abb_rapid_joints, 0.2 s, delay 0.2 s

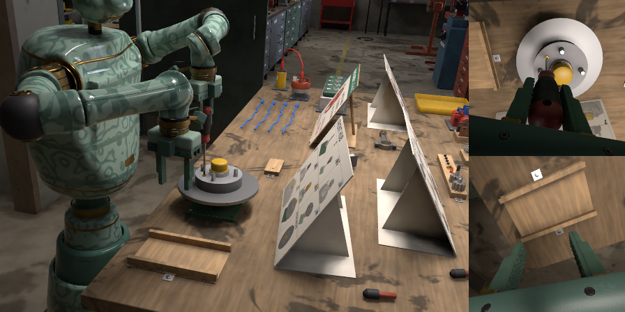R joints 109 67 -95 114 -121 114 -71, 428 -325 211, 1 0 -100, 99 -16 1, 56. L joints 121 -1 -98 85 -98 102 -145, 414 -74 269, 2 0 -100, 29 96 1, 33. Torso joints 340. Base. Camera 780 -1226 684, -22 90 -39, 97 25 4
T_ROB_R: MoveAbsJ [109.1,66.5,-95.4,114.1,-121.4,114.0,-70.7], vmax, fine, tool0;
T_ROB_R: g_MoveTo 56.0;
T_ROB_L: MoveAbsJ [121.0,-0.8,-98.0,85.0,-97.7,101.7,-145.3], vmax, fine, tool0;
T_ROB_L: g_MoveTo 32.7;
Set_torso [339.8];
Set_base [0.0,0.0,0.0];

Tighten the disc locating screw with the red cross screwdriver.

T_ROB_R: MoveAbsJ [108.9,66.5,-95.5,114.0,-121.4,113.8,-70.7], vmax, fine, tool0;
T_ROB_R: g_MoveTo 55.4;
T_ROB_L: MoveAbsJ [120.9,-0.5,-96.6,84.8,-98.7,103.4,-148.0], vmax, fine, tool0;
T_ROB_L: g_MoveTo 23.4;
Set_torso [340.8];
